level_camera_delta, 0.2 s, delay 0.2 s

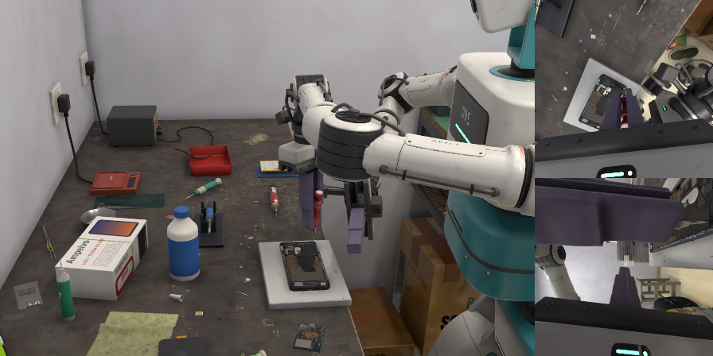R 162 560 969, -19 6 -98, 16 99 3, 0. L 94 574 1090, 5 100 -5, 72 0 69, 11. Base. Camera 646, 0 41 91, 100 -1 0

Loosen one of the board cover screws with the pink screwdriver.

R500500500500500500501 L499504496500391500489 B500500500
